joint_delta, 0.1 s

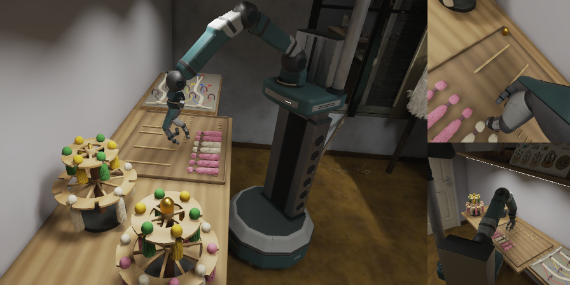R joints 3 50 84 43 29, 614 2 71, -48 31 -82, 71 -42 -57, 21, tips 15 22 125, 15 71 125, 6 44 74. Torso joints 708. Base. Camera 1049 901 658, -47 -72 -51, -85 52 6

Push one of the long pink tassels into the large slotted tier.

R522498502574618499t500499500i500500500m500500500
